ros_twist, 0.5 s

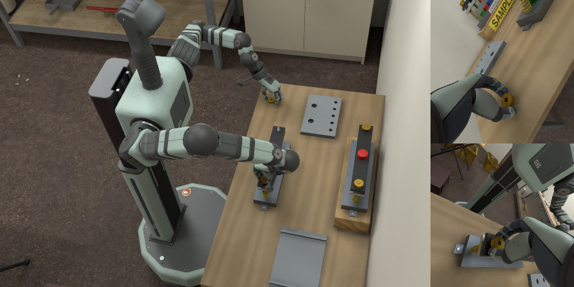R 436 -117 134, 2 0 -100, -87 50 -2, 22, tips 13 21 105, 19 55 105, 5 55 105, -8 35 50. L 357 342 15, 0 0 -100, -97 25 0, 31, tips 13 -17 104, 20 -61 105, 6 -61 105, -8 -34 55. Base. Camera 685 -955 1461, -27 56 -78, 95 28 -13

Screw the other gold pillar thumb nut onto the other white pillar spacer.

right_twist: {linear: {x: 0.000, y: 0.000, z: 0.000}, angular: {x: 0.00, y: 0.00, z: 0.00}}
right_gripper: {position: 0.007}
right_thumb: {thumb_x: 0.000, thumb_y: 0.000, thumb_z: 0.000}
right_index: {index_x: 0.000, index_y: 0.000, index_z: 0.000}
right_middle: {middle_x: 0.000, middle_y: 0.000, middle_z: 0.000}
right_ring: {ring_x: 0.000, ring_y: 0.000, ring_z: 0.000}
left_twist: {linear: {x: 0.000, y: 0.000, z: 0.000}, angular: {x: 0.00, y: 0.00, z: 0.00}}
left_gripper: {position: 0.020}
left_thumb: {thumb_x: 0.000, thumb_y: -0.009, thumb_z: 0.000}
left_index: {index_x: 0.000, index_y: 0.007, index_z: 0.000}
left_middle: {middle_x: 0.000, middle_y: 0.013, middle_z: -0.002}
left_ring: {ring_x: 0.000, ring_y: 0.000, ring_z: 0.000}
cmd_vel: {linear: {x: 0.000, y: 0.000}, angular: {z: 0.000}}
